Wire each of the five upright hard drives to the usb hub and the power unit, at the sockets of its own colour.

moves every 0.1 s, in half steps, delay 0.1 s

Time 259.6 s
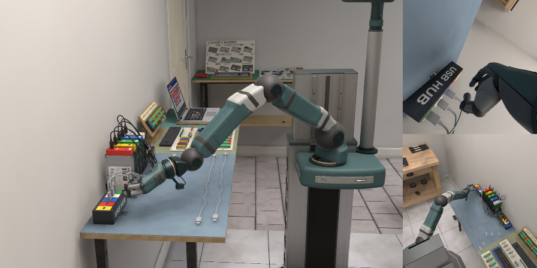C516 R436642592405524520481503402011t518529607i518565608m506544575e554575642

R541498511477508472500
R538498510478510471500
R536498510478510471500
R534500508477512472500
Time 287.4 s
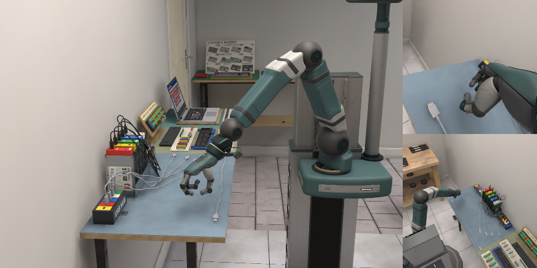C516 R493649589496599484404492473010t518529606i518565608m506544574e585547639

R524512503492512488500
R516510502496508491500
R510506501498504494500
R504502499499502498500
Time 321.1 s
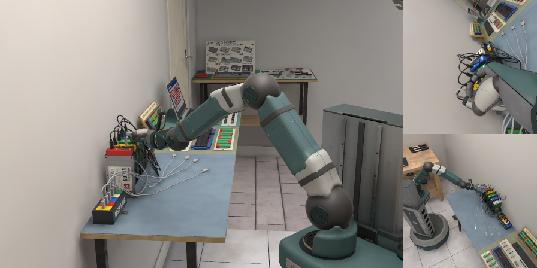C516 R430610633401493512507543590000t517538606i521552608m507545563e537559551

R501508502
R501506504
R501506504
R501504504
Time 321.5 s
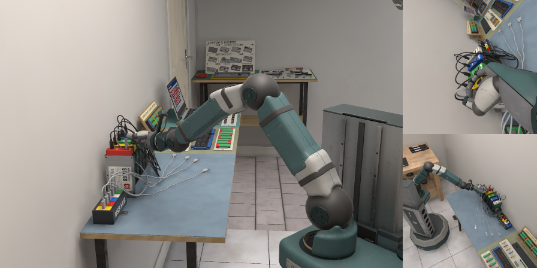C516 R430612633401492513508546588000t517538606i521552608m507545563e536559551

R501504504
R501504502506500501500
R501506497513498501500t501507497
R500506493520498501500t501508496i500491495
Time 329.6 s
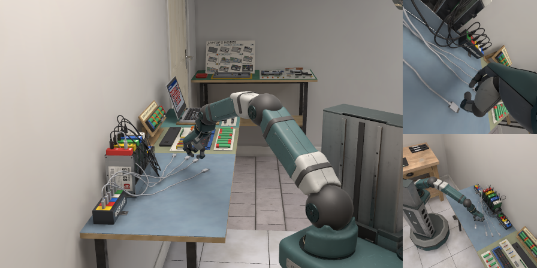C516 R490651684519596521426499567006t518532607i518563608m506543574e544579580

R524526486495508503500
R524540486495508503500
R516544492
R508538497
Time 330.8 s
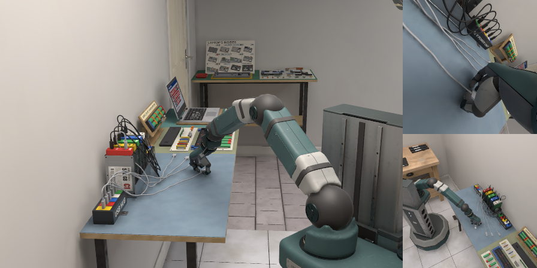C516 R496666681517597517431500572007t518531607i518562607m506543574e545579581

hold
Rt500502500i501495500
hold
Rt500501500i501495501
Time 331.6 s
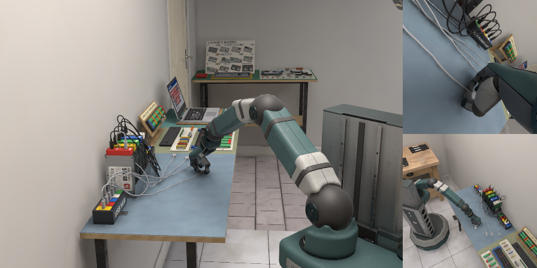C516 R495666681517597517431499572000t518533607i519555608m506543574e545579581

Rt501506498i501497498m500500497
Rt501507497i501496497
Rm500500497
Rm500500497
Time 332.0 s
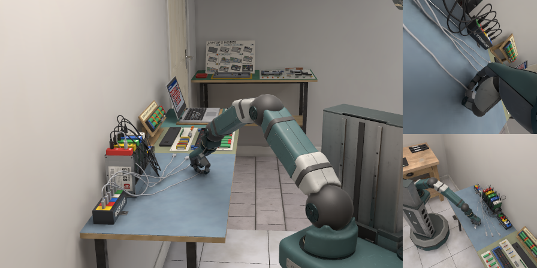C516 R495666681517597517431500572000t518537605i519554607m506543572e545579581

Rm500500497
Rm500500497
Rm500500497
Rm500500497
hold
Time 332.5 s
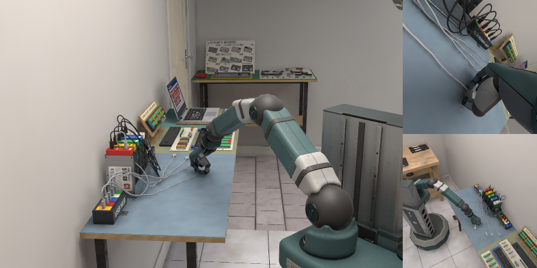C516 R495666681517597517431500572000t518537605i519554607m506543567e545579581

R502502499t500505498i501495498m500500497
R502490499t501510495i502491495m500501498
R501472497t501513493i502488493
R498452494499502503500t501512494i502489494m500501499
R495444489499506506500t500507497i501493496m500501498
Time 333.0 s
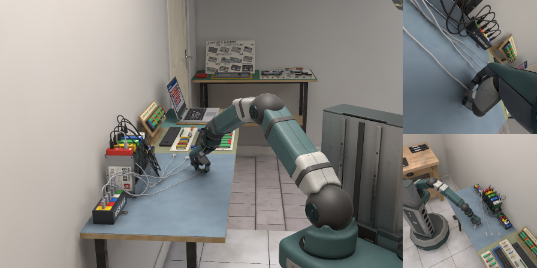C516 R495664681517597517431500572000t518538605i519553607m506544564e545578580

R489440481499514513500t500505498i500494497
R484440472497520521500i501494497
R483442468498524526500
R483446468497526528500
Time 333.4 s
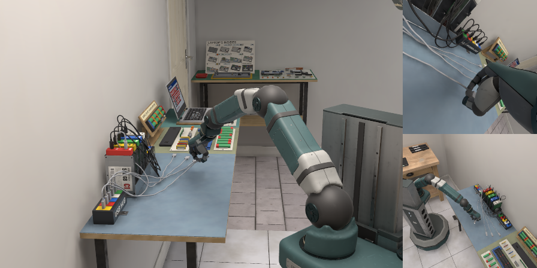C516 R493651677509599515438494578000t518538606i519553608m506545562e547571574

R484450470497524528500
R484452470496524529500
R485454471495524528500
R487456473495522528500
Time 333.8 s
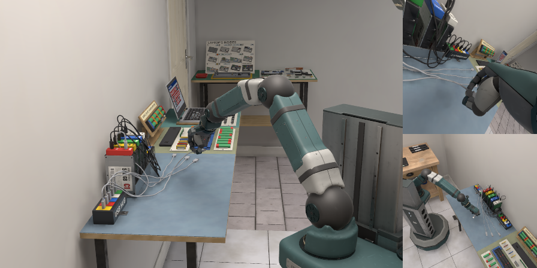C516 R489640670490599513456484589000t518538606i519553608m506545562e550562566

R485458474496522529500
R485460471494522531500
R487460473494522531500
R488460475494520531500
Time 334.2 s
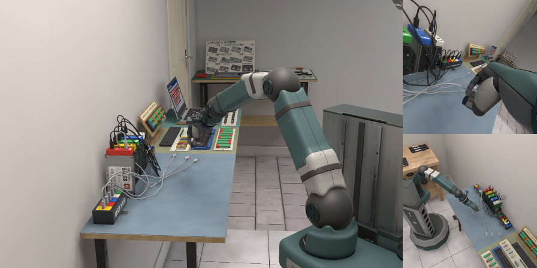C516 R485630664470595512476481595000t518538606i519552608m506545562e552556559

R488460475492520532500
R487462473492518532500
R485464474492518532500
R482464476492516532500
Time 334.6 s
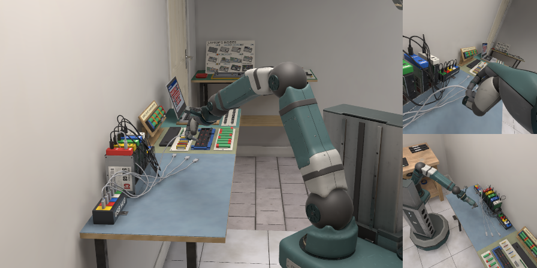C516 R482621658451586514495482598000t518538606i519552608m506545562e555552552

R479466476491516533500
R476466475491516533500
R471468478491514533500
R466472482489512534500
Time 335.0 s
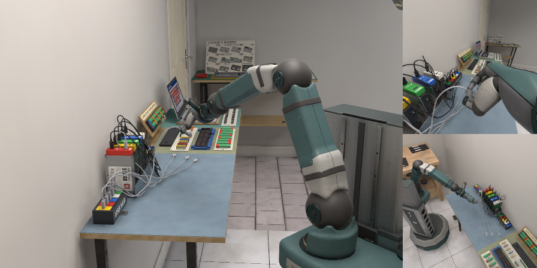C516 R477613653433572516511489599000t518538606i519552608m506545562e557549547

R462476482489512534500
R457478483489510534500
R455484487489508534500
R451490492487508535500
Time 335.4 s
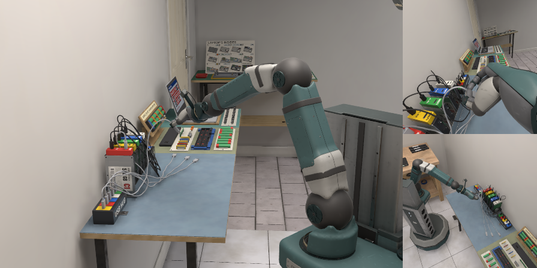C516 R468607649418554517521502598000t518538606i519552608m506545562e556549545

R446494495486508536500
R445498496485506534500
R441500499486506533500
R440504500485504534500
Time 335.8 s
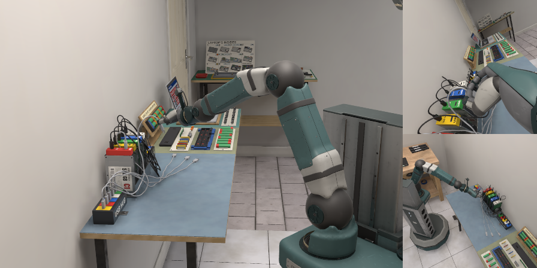C516 R456604648407533518525518595000t518538606i519552608m506545562e551551548

R435504500485504534500
R433504501483502533500
R436504502486502526500
R440504504489500519500t501506497
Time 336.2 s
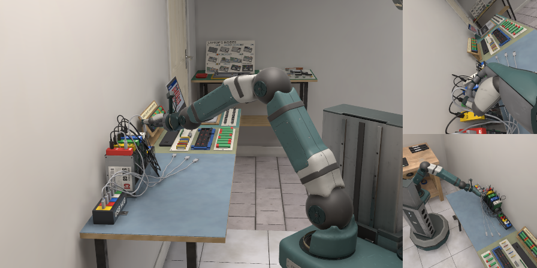C516 R442604648402511518521535591000t518538606i519552608m506545562e543556552

R445508504493498512500
R453512505498496504500
R472514502
R491516501
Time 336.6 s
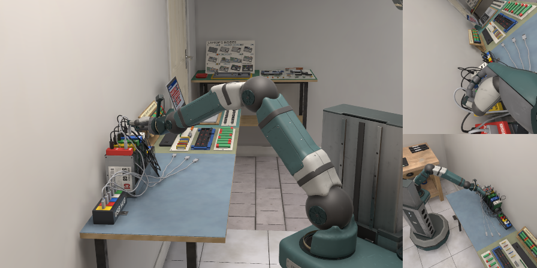C516 R430606649401503516516542589000t518538606i519553608m506545562e536562556

R500512500
R500510500
hold
hold
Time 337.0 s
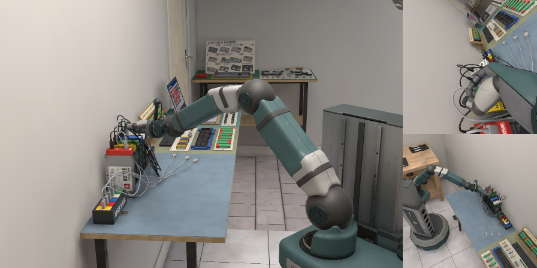C516 R429609649401503516516542589000t518538606i519553608m506545562e534564557

hold
hold
hold
R500500500501500502500
R502500499504500502500
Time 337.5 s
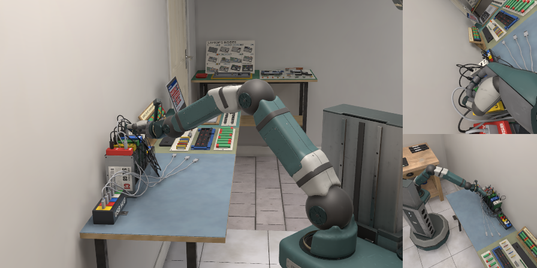C516 R429609649401503516516542590000t518538606i519553608m506545562e534564557

R502502499506500501500
R501502497506500501500
R501502497507500503500
R502502496509498503500
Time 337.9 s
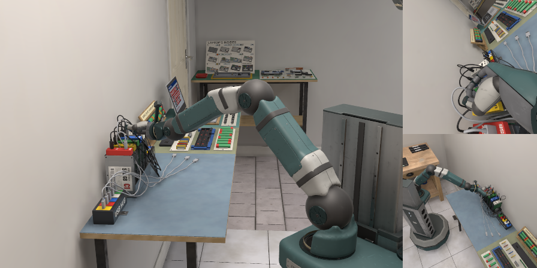C516 R429609649401501516515539591000t518538606i519553608m506545562e534564557

R502502496515498504500
R503504493519498507500
R503506491516498506500
R505504489509498503500
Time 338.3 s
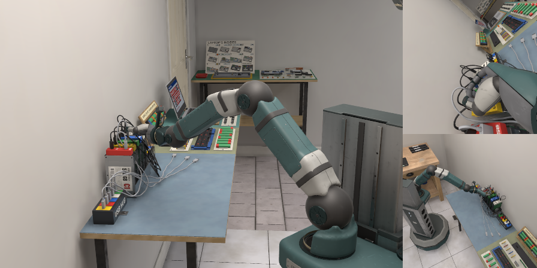C516 R430610648401495514512528595000t518538606i519553608m506545562e534565558

R505502489
R503502491
R504506492
R506506494
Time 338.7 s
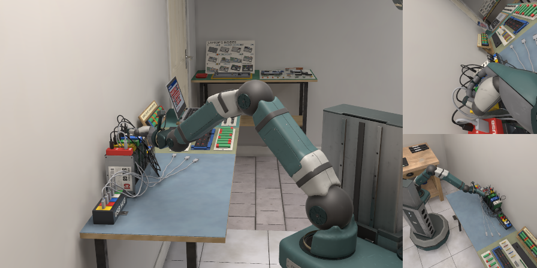C516 R430610646401494514512526596000t518538606i519553608m506545562e534565557

R503506498
R502506503
R500506507
R500502507502500499500
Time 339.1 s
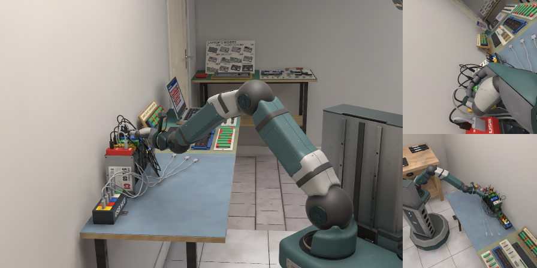C516 R431612646401494514512526596000t518538606i519553608m506545562e534565558

R501502502504500499500
R501504497510500501500
R500504493518498502500
R499504491526498502500t501507496i502492495
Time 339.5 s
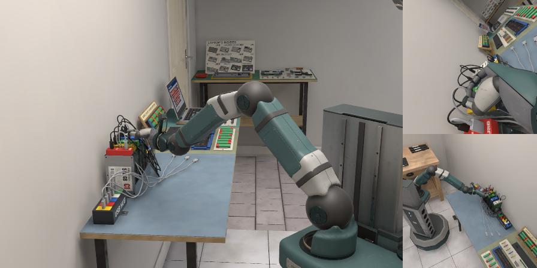C516 R431612646401493513512520597000t518538606i519553608m506545562e533565558

R499506491527500501500t501509496i502491495
R499508491523500502500t501510495i502490494
R500510493513500501500t500512494i500489493
R499514496506500498500t501514492i503487491
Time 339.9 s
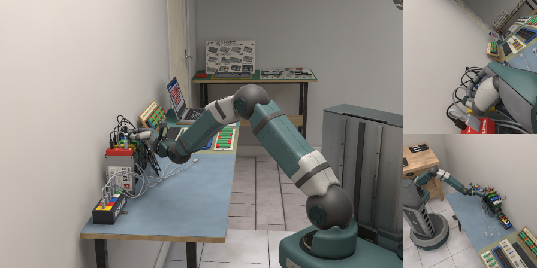C516 R431612644401490511511503599000t518538606i519552608m506545562e531568560

R499518498502500499500
R499522498t501514492
R499526498
R497530499
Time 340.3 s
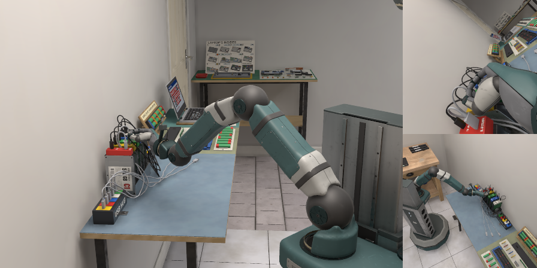C516 R431613643401489511511501599000t519539606i519552608m506545562e531569560

R497530499t500512493i502488492m500500501
R497532499t499509495i502491494m500500502
R497534499t498506497i501493496m500499503
R498536501
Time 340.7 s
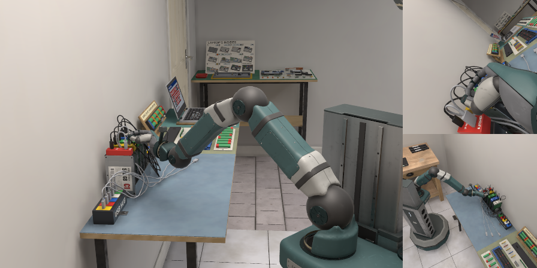C516 R431614643401489511511501599000t521538606i519553609m506545563e530570561

R499538498t497507496i502492495m500499503
R499534498
R498534501t497509495i501491494
hold
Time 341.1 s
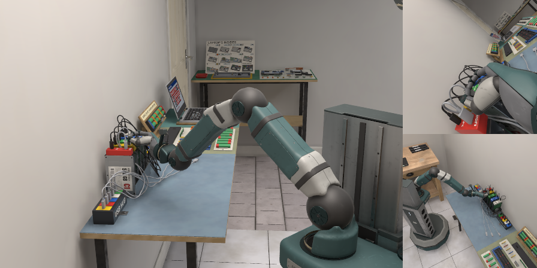C516 R431616643401489511511501599000t522538607i522553609m506544567e530570561

hold
Rt495511494i497490493m500500499
R498520501
R498508501t495512493i498488491
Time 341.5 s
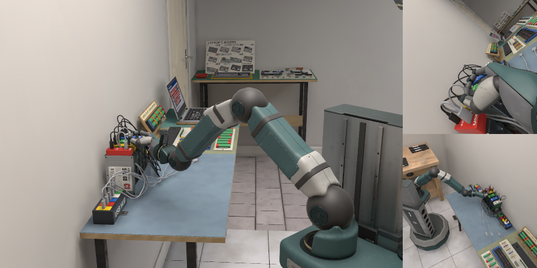C516 R431616643401489511511501599000t523539607i521553609m506544566e530570561

R497504502t498511493
R498502501t499507495i502493494m500500502
R498502501t498499498i500503497m500500505
Rt498493501i499509499m500500506
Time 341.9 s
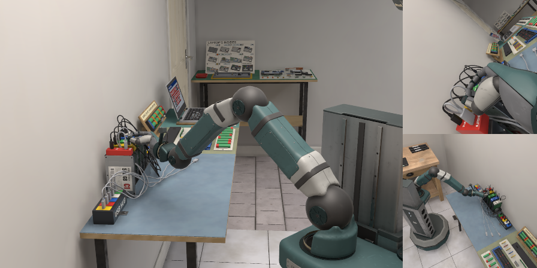C516 R431615643401490511511502599000t520538606i520553609m506544567e530569560

Rt498492502i499510500m500500506
Rt497492503i498509501m500499503
Rt497494500i499503500m500500502
Rm500500501
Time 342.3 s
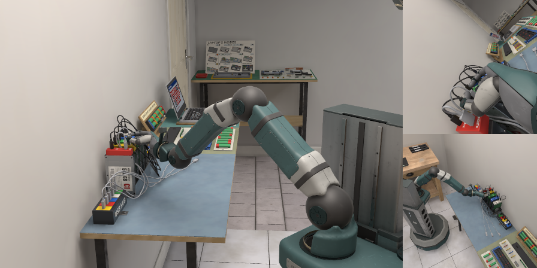C516 R431615643401490511511502599006t519532607i518564608m506543573e530569561

R502502499t497496499i500499500
R509502499
R519500499500502500500t498497500i500499500
R531494499t500500501
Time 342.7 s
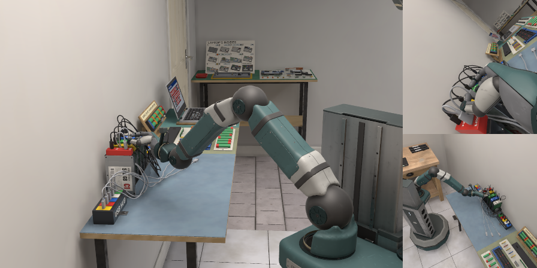C516 R432615643401490511511502599010t516529606i518563608m506543574e531569560

R540490495501504502500t501502500
R546484493500504500500t501503500
R549482494501504497500t501502500
R550484488504506488500
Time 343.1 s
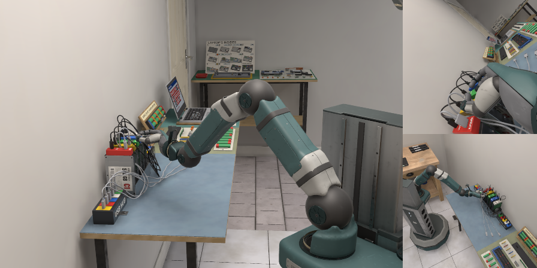C516 R441613642402490514514502599008t517530606i518563608m506543574e535564558

R550490481508506476500
R549494479509504467500
R548500482510504464500
R546504486509504463500
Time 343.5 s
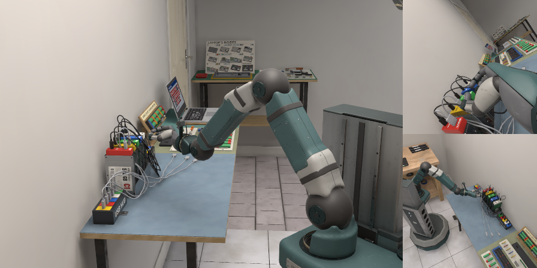C516 R452611638402508518518493598007t517531607i518563608m506543574e543556552

R544508490509502463500
R542512491509500460500
R539516493508500461500
R538518496508498461500
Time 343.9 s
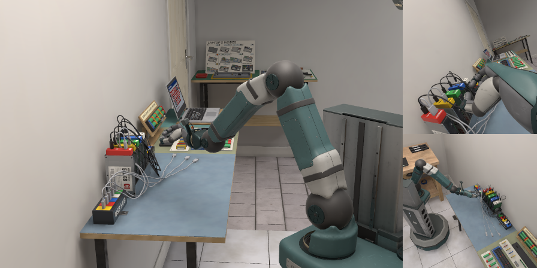C516 R462615636408534521515481597007t517531607i518563608m506543574e551550546

R538520496508498461500
R539522498506496462500
R540524499506496462500
R542524498505494465500
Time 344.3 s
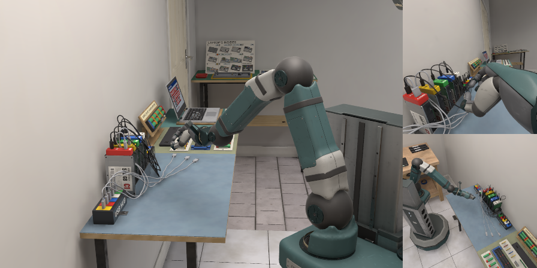C516 R471620636421558522507473596007t517531607i518563608m506543574e556548542

R539524498505494468500
R535520498504496473500
R528516498501496480500
R514508500
